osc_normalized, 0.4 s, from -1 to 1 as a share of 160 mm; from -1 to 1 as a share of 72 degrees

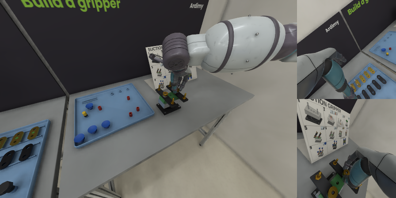R 622 -283 124, 3 -3 -100, 52 -86 4, 17, tips 20 39 152, 33 76 154, 9 76 154. L 506 547 357, 0 0 -100, -100 0 0, 119, tips 21 14 152, 30 -130 154, 6 -130 154. Base. Head -15 42. Camera 238 -21 441, 72 -19 -67, -26 -97 0

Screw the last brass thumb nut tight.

[0.006, 0.001, 0.000, 0.005, 0.006, -0.240, 0.97, 0.000, 0.000, 0.000, 0.000, 0.000, 0.000, 0.000, 0.000, 0.000, 0.000, 0.000, 0.000, 0.000, 0.000, 0.000, -1.00, 0.000, 0.000, 0.000, 0.000, 0.000, 0.000, 0.000, 0.000, 0.000, 0.000, 0.000, 0.000, 0.000, 0.000]
